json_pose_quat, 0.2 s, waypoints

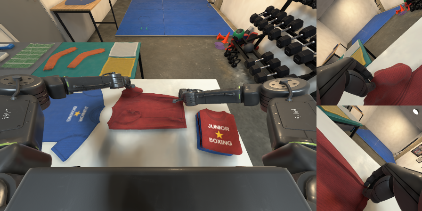R 561 -152 42, 14 0 -99, 99 0 14, 2, tips 13 34 103, 18 49 106, 3 49 105, -11 43 102, -23 45 92. L 627 199 82, 11 0 -99, -99 0 -11, 0, tips 13 -35 103, 17 -48 105, 3 -47 104, -11 -43 103, -23 -45 92. Base. Head 0 57. Camera 125 0 621, 55 0 -84, 0 -100 0
{"right": {"position": [0.561, -0.152, 0.042], "rotation": [0.050, 0.706, 0.705, 0.049], "gripper": 0.002, "thumb": [0.013, 0.034, 0.103], "index": [0.018, 0.049, 0.106], "middle": [0.003, 0.049, 0.105], "ring": [-0.011, 0.043, 0.102], "little": [-0.023, 0.045, 0.092]}, "left": {"position": [0.627, 0.199, 0.082], "rotation": [0.038, -0.706, 0.706, -0.036], "gripper": 0.000, "thumb": [0.013, -0.035, 0.103], "index": [0.017, -0.048, 0.105], "middle": [0.003, -0.047, 0.104], "ring": [-0.011, -0.043, 0.103], "little": [-0.023, -0.045, 0.092]}, "base": [0.000, 0.000, 0.000], "head": [-0.001, 0.990]}

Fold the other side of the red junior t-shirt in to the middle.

{"right": {"position": [0.559, -0.152, 0.046], "rotation": [0.062, 0.705, 0.704, 0.061], "gripper": 0.000, "thumb": [0.013, 0.042, 0.100], "index": [0.017, 0.042, 0.103], "middle": [0.004, 0.046, 0.104], "little": [-0.023, 0.046, 0.092]}, "left": {"position": [0.612, 0.199, 0.098], "rotation": [0.050, -0.705, 0.705, -0.048], "thumb": [0.014, -0.041, 0.101], "index": [0.017, -0.042, 0.103], "middle": [0.004, -0.046, 0.104]}}
